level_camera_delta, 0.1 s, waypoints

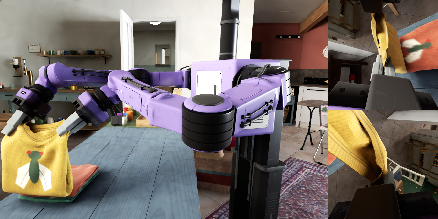R -436 181 596, -41 74 -54, -18 -64 -75, 8. L -283 177 590, -74 61 -30, 29 68 67, 7. Base. Camera 1197, 0 19 98, 100 0 0

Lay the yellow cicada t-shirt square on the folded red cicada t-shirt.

R504513515502501499499 L504514515502501499498 B500500500
